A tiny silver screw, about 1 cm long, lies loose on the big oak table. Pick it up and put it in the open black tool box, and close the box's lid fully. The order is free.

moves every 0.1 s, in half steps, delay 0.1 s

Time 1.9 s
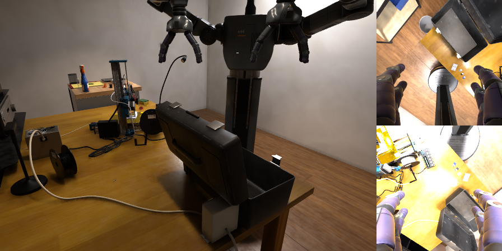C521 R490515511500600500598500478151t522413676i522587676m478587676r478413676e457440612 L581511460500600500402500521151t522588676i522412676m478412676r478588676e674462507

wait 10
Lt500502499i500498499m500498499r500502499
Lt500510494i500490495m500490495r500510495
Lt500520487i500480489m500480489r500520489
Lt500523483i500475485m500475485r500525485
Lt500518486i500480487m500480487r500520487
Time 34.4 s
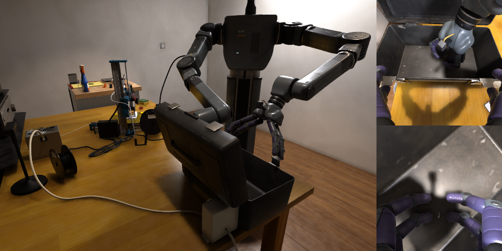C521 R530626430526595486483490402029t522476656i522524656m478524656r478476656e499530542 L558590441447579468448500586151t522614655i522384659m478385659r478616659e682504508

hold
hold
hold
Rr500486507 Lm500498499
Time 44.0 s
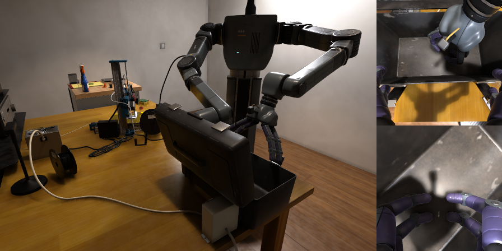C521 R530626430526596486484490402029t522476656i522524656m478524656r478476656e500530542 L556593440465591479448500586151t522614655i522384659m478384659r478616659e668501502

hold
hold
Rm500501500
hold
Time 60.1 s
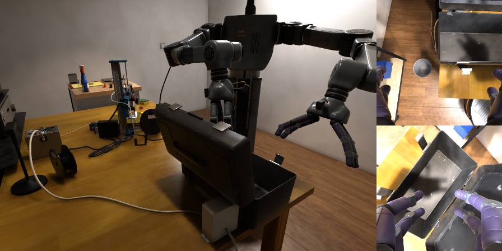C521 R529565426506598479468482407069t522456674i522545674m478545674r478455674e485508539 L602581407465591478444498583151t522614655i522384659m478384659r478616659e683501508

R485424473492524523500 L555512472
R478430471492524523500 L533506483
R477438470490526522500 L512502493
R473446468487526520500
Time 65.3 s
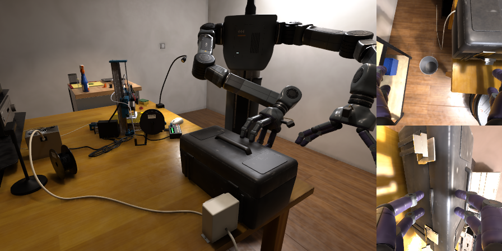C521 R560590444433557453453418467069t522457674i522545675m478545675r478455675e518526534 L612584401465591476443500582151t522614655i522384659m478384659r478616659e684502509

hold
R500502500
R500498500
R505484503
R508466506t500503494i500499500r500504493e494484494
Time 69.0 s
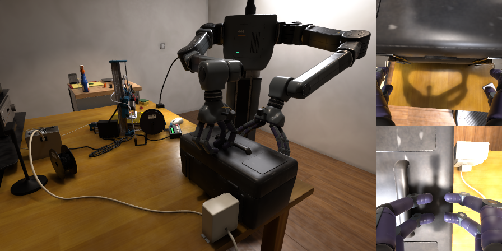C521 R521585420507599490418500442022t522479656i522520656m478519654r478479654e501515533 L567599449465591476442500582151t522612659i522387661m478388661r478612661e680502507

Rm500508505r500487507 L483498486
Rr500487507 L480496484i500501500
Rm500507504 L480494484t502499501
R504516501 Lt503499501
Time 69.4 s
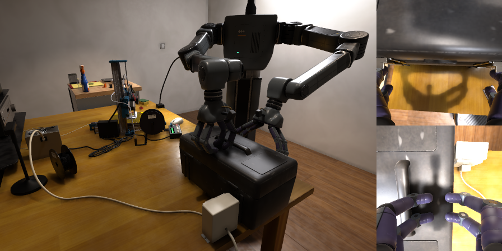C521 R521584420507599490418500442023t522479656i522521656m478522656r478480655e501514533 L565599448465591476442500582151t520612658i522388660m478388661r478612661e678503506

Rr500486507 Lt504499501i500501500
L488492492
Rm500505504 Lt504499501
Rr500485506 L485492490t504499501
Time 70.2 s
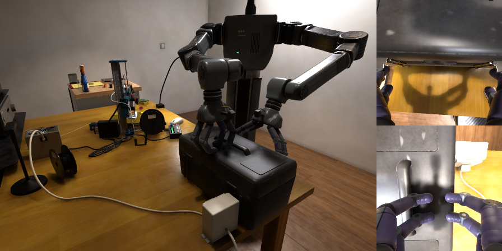C521 R520584420507599490418500442023t522479656i522521656m478523656r478481656e501514533 L564600447465590476443500582151t522611659i522388661m478388661r478612661e677503506

R513522506m500502503 L483488489t503499500
Rr500482506
Rm500501503
Rr500481506
Rm500500503 Lt504501500
R513520506t500499501r500480506 L485488490
R509508504 L497486498
R506490502m500499503 L512486508
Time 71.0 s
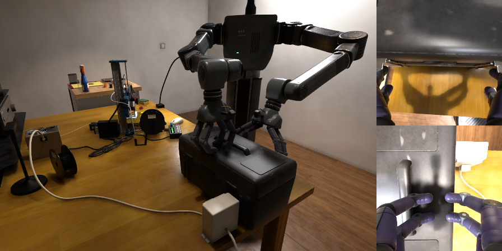C521 R520584420507599491419500442023t522479656i522521656m478523657r478480656e501514533 L564600447465590475443501582151t522611660i522387660m478388661r478612661e678503506

R503468499498502499500r500481505 L528486519t502501499i500501500
R499446502t500496500i500504500m500503499r500482502e479480503 L543480529503498499500
R491430511t500488500i500513500m500511497r500489497 L551462525t499501499
R483426522t500486507i500520514m500519511r500493509 L548442515t497500500e550466522
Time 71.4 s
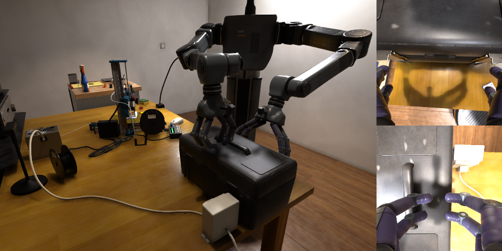C521 R520576420507599490418500442027t522476656i522523656m478524658r478460661e497511534 L572596451465590475443500582151t525611659i522389661m478388661r478612661e687500510

R476430532t500480518i500522520m500521518r500493515 L539428507i500498499
R474432543t500483518m500515516r500496514 L533422501
R476430547i500508508m500508508r500498507e445484528 L532420500
R480434544i500503502 L532424500
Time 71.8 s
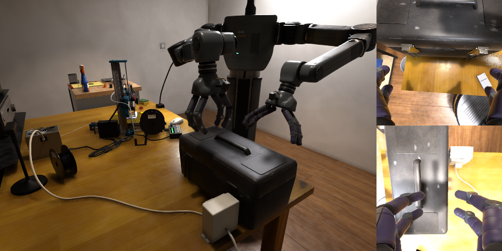C521 R515560428507599489418499443074t522454674i522547675m478546675r478451675e484509540 L580580452465590475442500582151t522612659i522388661m478388661r478612661e696493515

R484446535 L524442499
R489466524 L517462499
R493484510 L508480498
hold
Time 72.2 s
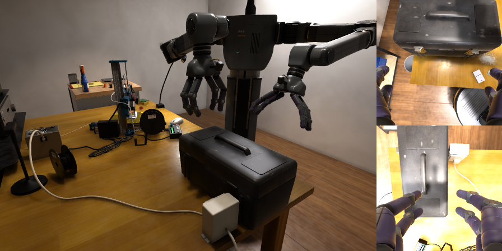C521 R512550435507599489418500442078t522451676i522548676m478548676r478451676e479507544 L585568452465590475442500582151t522612659i522388661m478388661r478612661e700490518

hold
hold
hold
L500500500
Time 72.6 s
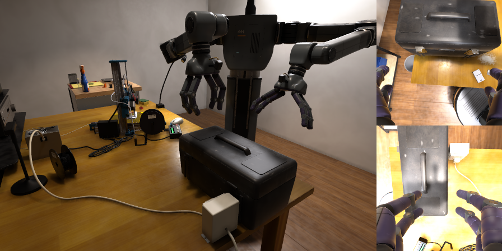C521 R512549435507599490418500443078t522451676i522548676m478548676r478451676e479507543 L585568452465591476442500582151t522612659i522388661m478388661r478612661e700490517

hold
hold
hold
hold
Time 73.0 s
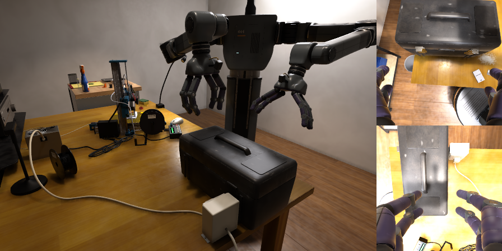C521 R512549435507599490418500443078t522451676i522548676m478548676r478451676e479507543 L585568452465591476442500582151t522612659i522388661m478388661r478612661e700490517

hold
hold
hold
hold
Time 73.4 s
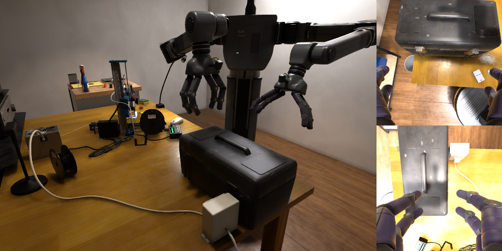C521 R512549435507599490418500443078t522451676i522548676m478548676r478451676e479507543 L585568452465591476442500582151t522612659i522388661m478388661r478612661e700490517

done
